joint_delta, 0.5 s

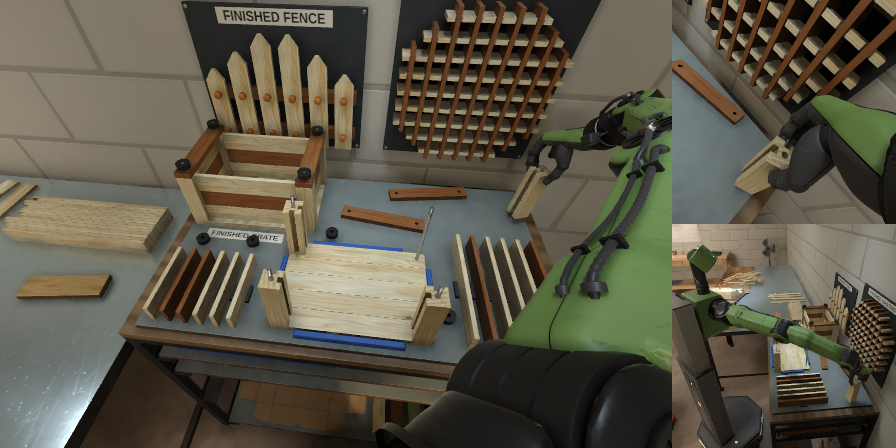R joints -57 99 28 50 118, 331 -786 1007, 0 2 -100, 93 -37 0, 33, tips 15 21 124, 23 70 126, 6 70 125, -10 42 57. Torso joints 720. Base. Head -35 47. Camera 115 -46 1475, 56 -39 -73, -58 -82 0

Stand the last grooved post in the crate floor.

R508507511505496485t500513497i499494499m500493498r500500500 B500500500
